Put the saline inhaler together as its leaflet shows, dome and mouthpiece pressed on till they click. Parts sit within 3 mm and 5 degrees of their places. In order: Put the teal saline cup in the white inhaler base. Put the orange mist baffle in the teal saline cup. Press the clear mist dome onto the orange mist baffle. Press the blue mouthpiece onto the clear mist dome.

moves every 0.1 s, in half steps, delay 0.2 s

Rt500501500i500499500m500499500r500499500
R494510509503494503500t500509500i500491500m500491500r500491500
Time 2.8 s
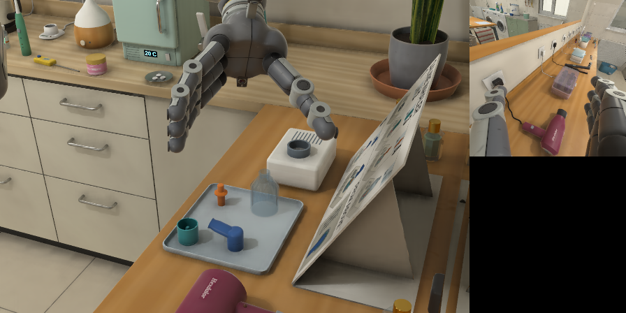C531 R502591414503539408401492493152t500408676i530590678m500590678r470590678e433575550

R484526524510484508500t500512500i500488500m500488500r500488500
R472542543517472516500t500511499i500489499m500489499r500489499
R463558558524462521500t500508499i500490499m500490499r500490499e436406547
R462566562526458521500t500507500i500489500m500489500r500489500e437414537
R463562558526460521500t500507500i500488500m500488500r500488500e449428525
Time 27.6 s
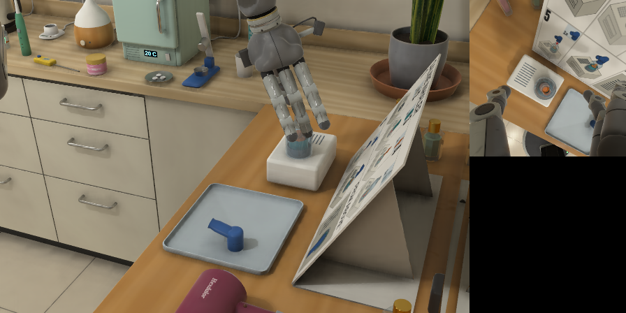C531 R524637515532594495508492401136t500418677i530623659m500578679r470624657e419532556

R449508412502532501500m500489500
R450512411502532501500t500507500m500488500
R450516411502532501500t500507500m500488500
R449520412500532500500t500508500m500488500e516518498
R450526415500532500500t500508500m500488500e520526498
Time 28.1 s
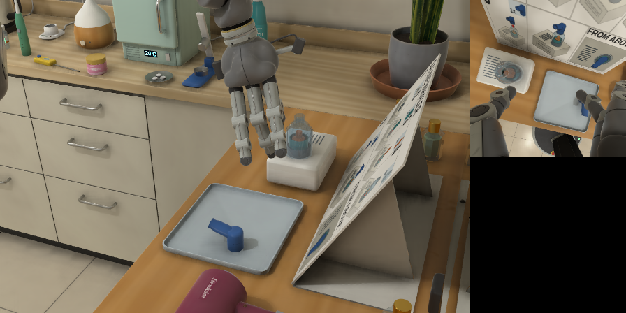C531 R510638491530595488478494403111t500428676i530623659m500563678r470625657e420531555

R451532418500534500500t500509500m500488500e526526493
R454538421502532501500t500509500m500488500e535532488
R459546430502530501500t500509500m500488500
R469548444501526498500t500510500m500488500
R481542466500518500500t500510500m500488500
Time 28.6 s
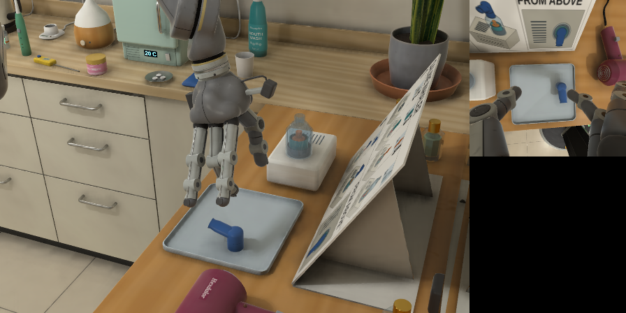C531 R497647468525595481449496414082t500439676i530623659m500545678r470625657e428540553

R491528485500512500500t500509500m500495500
R497516497t500511500m500495500
R500508500498502499500t500512500
R500504500t500512500
Rt500512500
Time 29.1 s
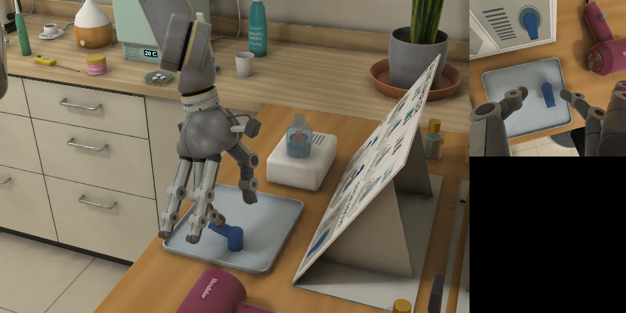C531 R493655461523595478438497421057t500452676i530623659m500533678r470625657e431546552

Rt500506498i500501499m500489497r500499501
Rt500503500i500502498m500500499r500500499
R500504500t500506499m500493499r500499501
R503518499t500502500i500503497m500505501r500500499
R503534497t500502500i500504496m500504501r500503497
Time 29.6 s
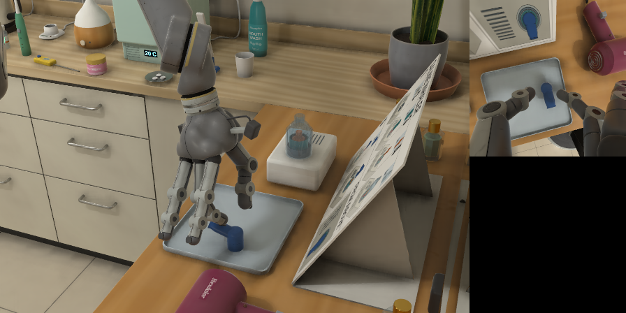C531 R493656461523595478438496422040t500464676i530622660m500527677r470623658e431546552

R503542497r500503497
R502540496r500505496
R501532498
R501520498t500503500i500503497m500497500r500503497
R500512500t500504500m500496500
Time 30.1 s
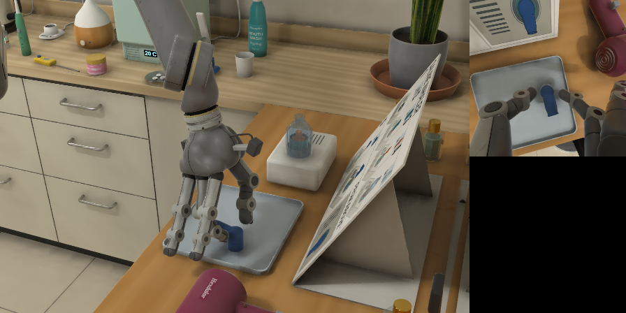C531 R494665461523595478438496422041t500466676i530622659m500531678r470623658e434554551

R500508500t500504500
Rt500504500m500496500
R500500500t500504500m500496500
Rt500504500m500496500
Rt500504500m500496500
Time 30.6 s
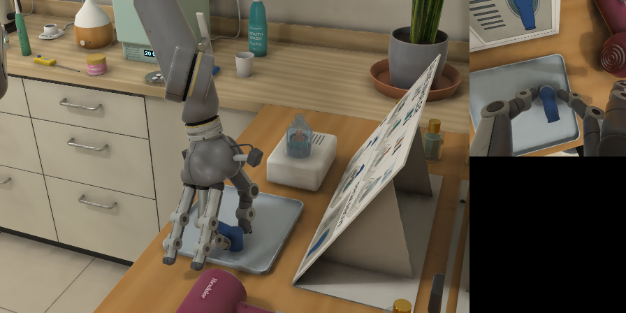C531 R494668461523595478438496422032t500471675i530621660m500527678r470625656e434556551

Rt500504500m500496500
Rt500499500m500500501
Rt500507498i500502498m500488496r500497503
Rt500518493i500499501m500472487r500493506
Rt500528488i500495504m500459478
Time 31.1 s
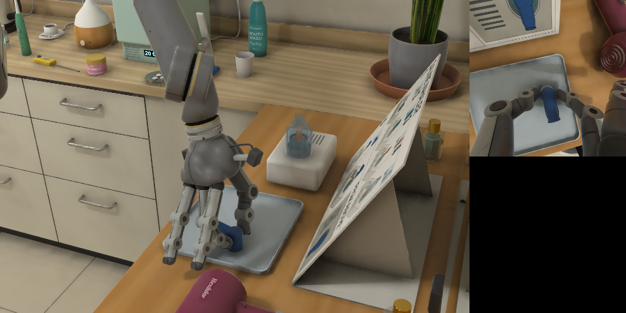C531 R494668461523595478438496422027t500474676i530621660m500524678r470625656e434555551

Ri500493506r500492506
R501494503t500528488i500492506r500492506
R504476510i500493505r500492506e492484503
R514456525500502500500i500495504r500492505e484462508
R526442547m500460479r500492505e470450516
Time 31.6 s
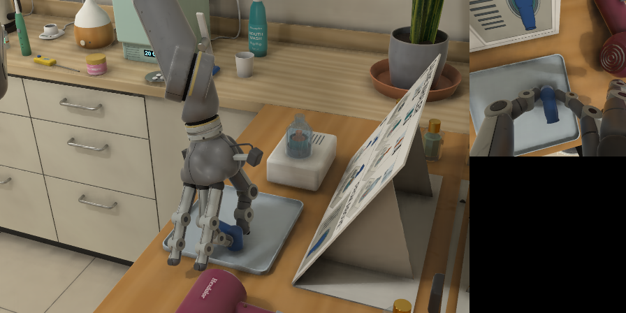C531 R494667461523595478438496422021t500476675i530612668m500521677r470614665e433554552

R539436568r500492505e463450517
R545438576i500499500r500492505e461456517
R546440579500502500500r500492505e464468514
R546442579i500498501r500494503e467478512
R546442579i500495503e472486510
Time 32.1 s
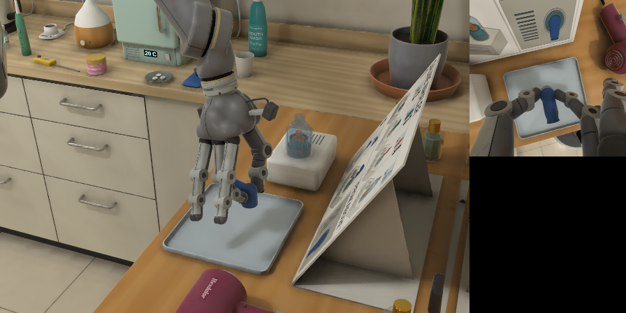C531 R503651477523595477437497422021t500476675i530607670m500521677r470603673e423542556

R548446580500502500500i500494503
R549448582r500497501
R549450582
R549456582502500501500i500496502r500497501
R548464580i500495502
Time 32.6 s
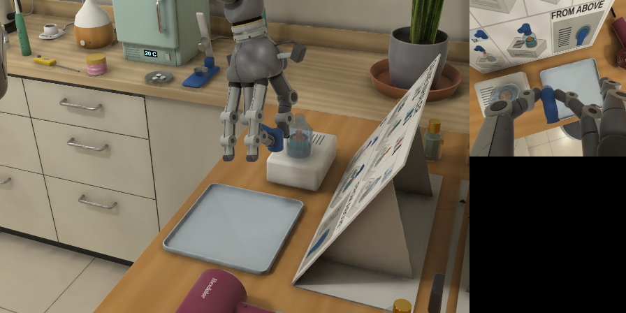C531 R516635500522595477436496423021t500476675i530601674m500521677r470596676e417539559

R541478570500502500500
R526496547
R514510525i500498501
R505512509
R501508503
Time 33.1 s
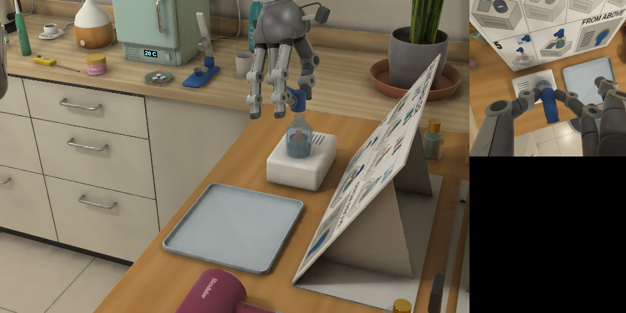C531 R526629517522595476435496424021t500476675i530596676m500521677r470594676e418542559

R500504500
hold
hold
R501504498504494502500
R501508498505490504500
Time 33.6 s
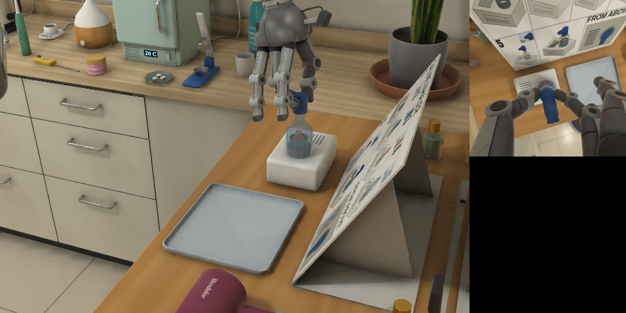C531 R526631518522595477435496424021t500476675i530594676m500521677r470594676e419542559

R501516498503492503500
R501524498
R500528500e504520502
R500528500e504520502
R501528498e504520502
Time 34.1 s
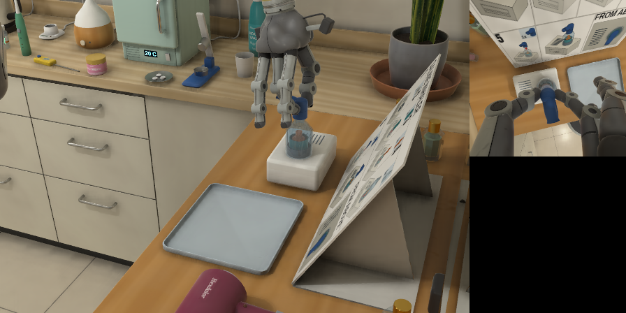C531 R527635518521596480439497421021t500476675i530594677m500521677r470594676e421542558

R501528498
R502524496
hold
hold
R501508498
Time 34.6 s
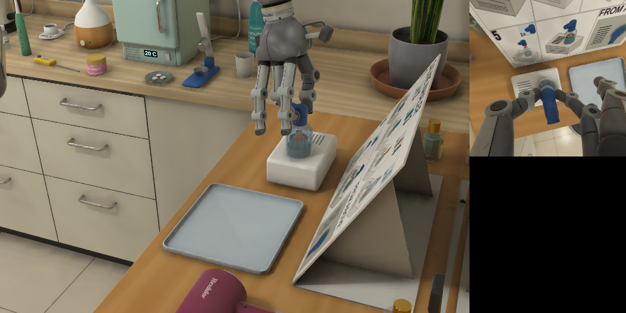C531 R527637518522596480439497421021t500477675i530594677m500521676r470594676e421544558

R500498500
R500496500
hold
hold
Rt500514495m500478492
Rt500500499m500499500
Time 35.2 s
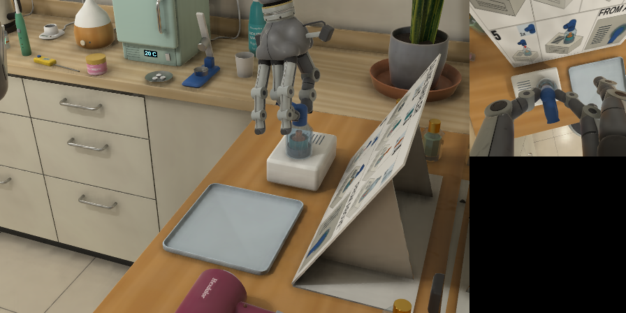C531 R527637518521596480439497421022t500476675i530594677m500521677r470594676e421544558

Rt500498500m500501500
Rt500498500m500502500
Rt500497500m500503500
Rt500493500i500509496m500508500r500509496
Rt500492500i500517491m500508500r500517491
Ri500517490r500517491
Ri500516489r500516489
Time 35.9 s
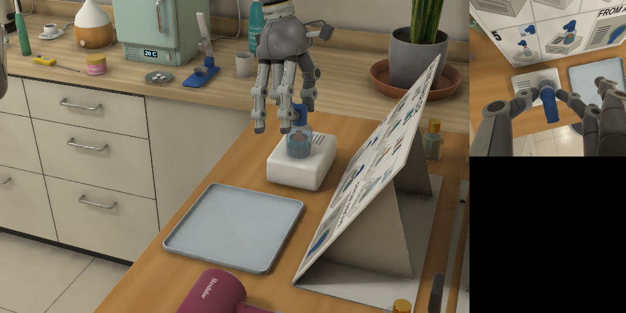C531 R527637518521596480439497421037t500469675i530602673m500529678r470602673e421543558

Ri500514489r500515489
R498490499t500496501i500512491m500504501r500512491
R498470499i500508494r500508494
R496444498t500491500i500504497m500509500
R493422497t500489500i500501499m500511500r500501499
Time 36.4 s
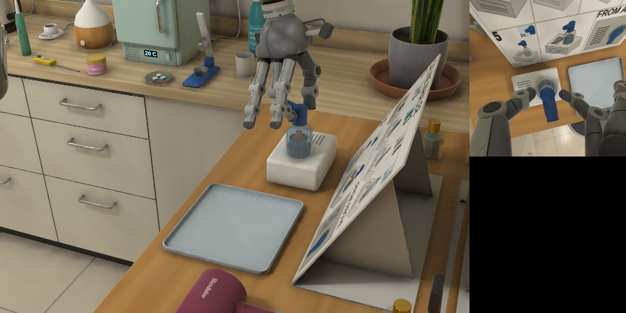C531 R526634518521596480439497421047t500464676i530624658m500534678r470623658e420542558

R475416492t500490500r500501499
R452424485m500506500e457448504
R440436482i500502498e448454507
R443446481499500502500e451458504
R457462485
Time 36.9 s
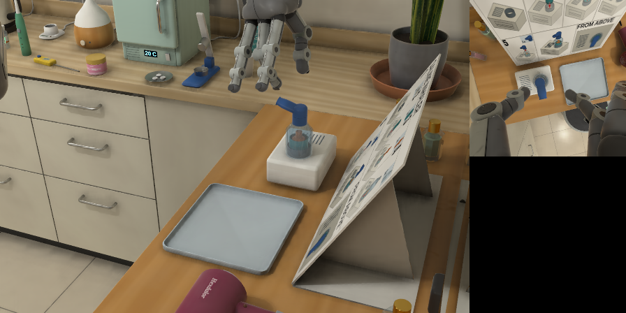C531 R517613515522596480439498421069t500453676i530623659m500545678r470624657e410527558

R473478491
R484488496
R493492497
hold
hold
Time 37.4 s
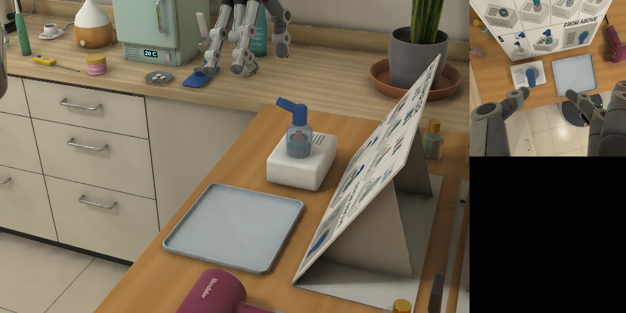C531 R510607513521596480439497421069t500453676i530623659m500545678r470625657e404522558

R500500500
hold
hold
hold
hold
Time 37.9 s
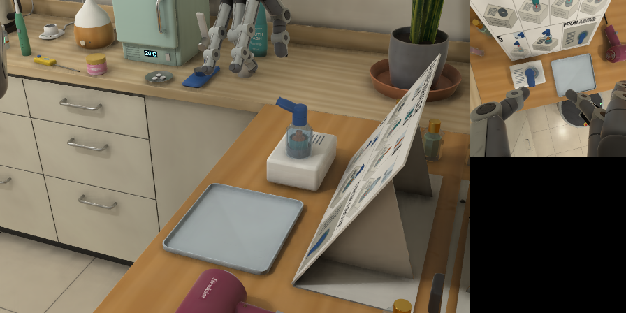C531 R510607513521596480439497421069t500453676i530623659m500545678r470625657e404522558

hold
hold
hold
hold
hold
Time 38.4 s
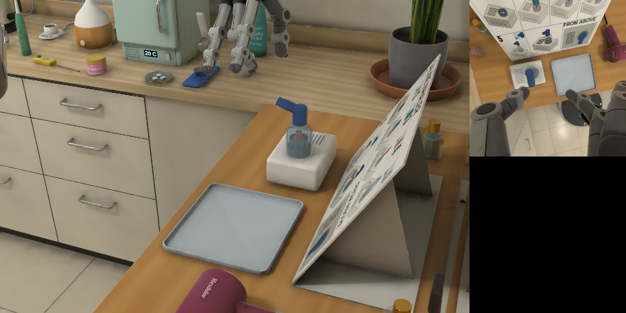C531 R510607513521596480439497421069t500453676i530623659m500545678r470625657e404522558

done
